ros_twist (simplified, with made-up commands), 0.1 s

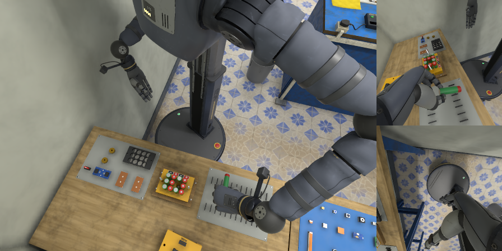R 174 -113 71, 9 92 -37, -8 -36 -93, 96, tips 15 -12 123, 21 106 124, 4 106 125, -13 107 122, -28 104 102. L 261 408 118, -34 -10 -94, -53 84 10, 4, tips 15 -33 124, 17 -60 126, 7 -44 63, -10 -41 57, -22 -41 51. Base. Camera 424 392 847, -31 -30 -90, -68 73 -1

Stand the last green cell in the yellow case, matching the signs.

right_twist: {linear: {x: 0.000, y: 0.000, z: 0.000}, angular: {x: 0.00, y: 0.00, z: 0.00}}
right_gripper: {position: 0.096}
right_thumb: {thumb_x: 0.000, thumb_y: 0.000, thumb_z: 0.000}
right_index: {index_x: 0.000, index_y: 0.000, index_z: 0.000}
right_middle: {middle_x: 0.000, middle_y: 0.000, middle_z: 0.000}
right_ring: {ring_x: 0.000, ring_y: 0.000, ring_z: 0.000}
right_little: {little_x: 0.000, little_y: 0.000, little_z: 0.000}
left_twist: {linear: {x: 0.043, y: -0.071, z: 0.036}, angular: {x: 0.37, y: -0.41, z: 0.15}}
left_gripper: {position: 0.000}
left_thumb: {thumb_x: -0.007, thumb_y: 0.010, thumb_z: 0.003}
left_index: {index_x: 0.000, index_y: 0.000, index_z: 0.000}
left_middle: {middle_x: 0.000, middle_y: 0.000, middle_z: 0.000}
left_ring: {ring_x: 0.002, ring_y: -0.012, ring_z: -0.011}
left_little: {little_x: 0.000, little_y: 0.000, little_z: 0.000}
cmd_vel: {linear: {x: 0.000, y: 0.000}, angular: {z: 0.00}}
